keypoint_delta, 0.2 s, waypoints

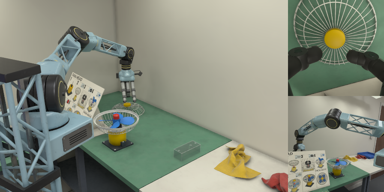R -121 692 1876, 0 100 1, 18 1 -98, 38, tips 0 -34 164, 30 118 163, 0 27 162, -30 122 159. Base. Camera 807, -1 35 94, 100 2 0

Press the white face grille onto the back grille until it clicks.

R498526503498500515503501484t500495498i500503497m500511503r500503498
